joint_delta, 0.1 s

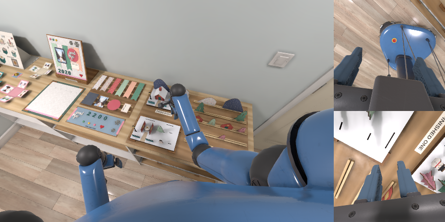R joints -6 16 93 1 -109 84, 525 -162 155, 0 2 -100, 98 21 0, 30. L joints 5 -20 132 0 -112 -4, 299 232 156, 0 -1 -100, 0 -100 1, 94. Torso joints 786. Base. Camera 98 -15 898, 53 -12 -84, -22 -98 0

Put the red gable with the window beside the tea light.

R543497495494506550500 B500500500
